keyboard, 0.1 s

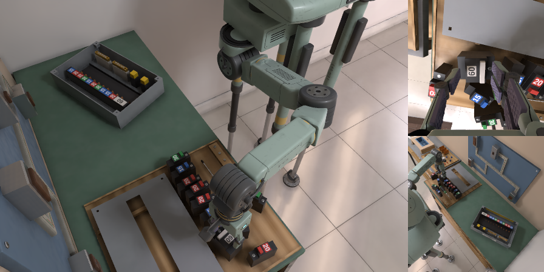R 49 819 307, 0 100 0, -69 0 73, 54. Base. Camera 923, -1 80 60, 100 1 0

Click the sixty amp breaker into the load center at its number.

> d1 f5
